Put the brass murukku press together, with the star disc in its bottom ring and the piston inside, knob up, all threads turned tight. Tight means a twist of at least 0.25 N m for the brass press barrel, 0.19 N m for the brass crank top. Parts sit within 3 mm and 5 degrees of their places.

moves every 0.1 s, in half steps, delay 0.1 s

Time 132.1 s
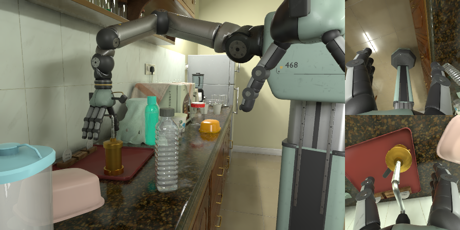C509 R442545471499600499460499409126t500425645i523574647m500574647r477574647e489442521 L545505339500600500421500562126t500576645i523426647m500426647r477426647e619418355

R520538519503544497500e499522513
R522538518501544499500e499528518
R522538518501544499500
R524538518501544499500
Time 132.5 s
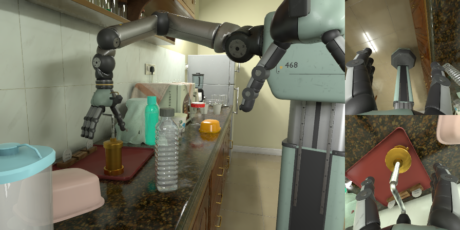C509 R444545473500600500430500428126t500425645i523574647m500574647r477574647e490444524 L545505339500600500421500562126t500576645i523426647m500426647r477426647e619418355

R523538516500542500500
R521538512500528500500
hold
R514540508
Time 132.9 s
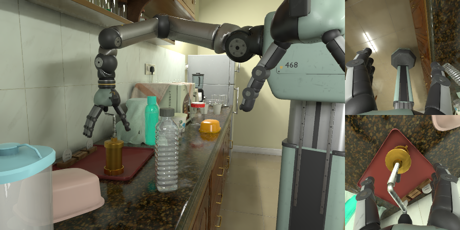C509 R445545475500600500418500443126t500425645i523574647m500574647r477574647e491446526 L546505340500600500421500562126t500576645i523426647m500426647r477426647e619418355

hold
R514540508500504500500
R519538509500516500500
R521538512500528500500e503522517
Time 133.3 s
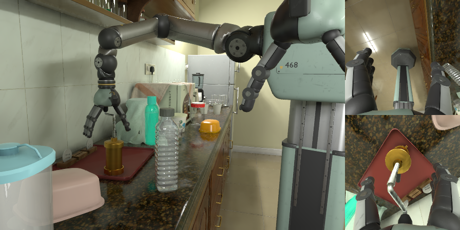C509 R445545475500600501417501444126t500425645i523574647m500574647r477574647e490445526 L546505339500600500421500562126t500576645i523426647m500426647r477426647e619418355

R521538512499534501500e505514515
R521538509500534500500e502518513
R519540507499522499500e499524510
hold
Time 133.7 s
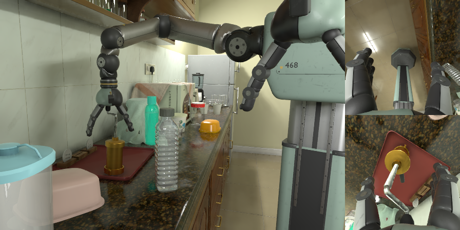C509 R447544476500600500407500464126t500425645i523574647m500574647r477574647e491445527 L546505340500600500421500562126t500576645i523426647m500426647r477426647e619418355

hold
R513518507
R514492508e510484510
R510452504e517454502
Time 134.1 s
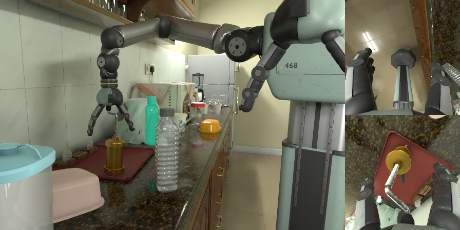C509 R448544476502600500406501465126t500425645i523574647m500574647r477574647e492445528 L545505339500600500421500562126t500576645i523426647m500426647r477426647e619418355

R507408501e525426494
R508378500500502503500e534412488
R513374501500502503500e539410482
R533390506e548420496
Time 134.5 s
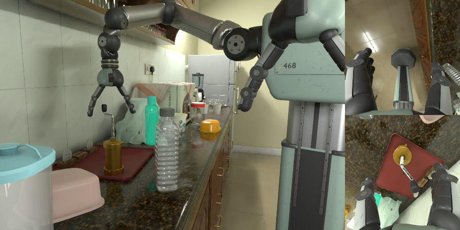C509 R449521476500600500406500466126t500425645i523574647m500574647r477574647e500426527 L545505339500600500421500562126t500576645i523426647m500426647r477426647e619418355

R557412513e558430511
R582446518e563448527
R595474522e557474541
R584488519
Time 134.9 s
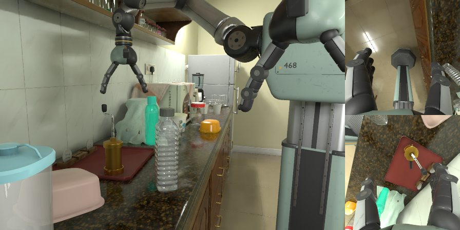C509 R464507479499600500406499466126t500425645i523574647m500574647r477574647e515415534 L545505340500600500421500562126t500576645i523426647m500426647r477426647e619418355

R563496513
R534500505
hold
R503500500
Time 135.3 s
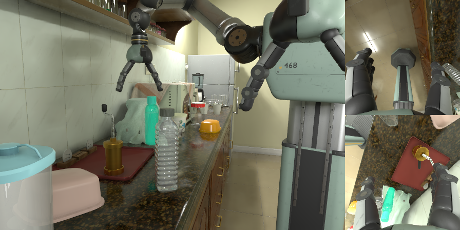C509 R473507481500600500406500466126t500425645i523574647m500574647r477574647e519415538 L545505340500600500421500562126t500576645i523426647m500426647r477426647e619418355

hold
hold
hold
hold
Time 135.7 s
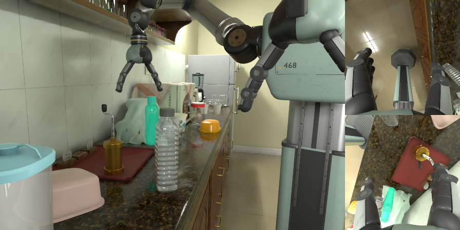C509 R473507481500600500406500466126t500425645i523574647m500574647r477574647e519415538 L545505340500600500421500562126t500576645i523426647m500426647r477426647e619418355

R504500501
hold
hold
hold
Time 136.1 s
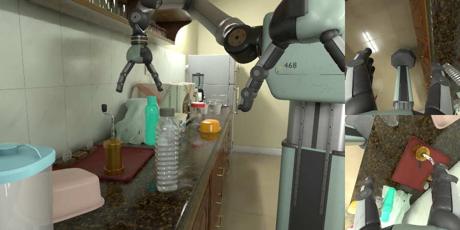C509 R473507481500600500406500466126t500425645i523574647m500574647r477574647e519415538 L545505339500600500421500562126t500576645i523426647m500426647r477426647e619418355

hold
hold
hold
hold
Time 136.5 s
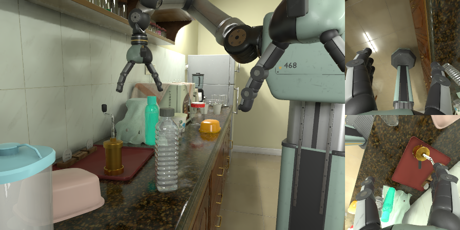C509 R473507481500600500406500466126t500425645i523574647m500574647r477574647e519415538 L545505340500600500421500562126t500576645i523426647m500426647r477426647e619418355

hold
hold
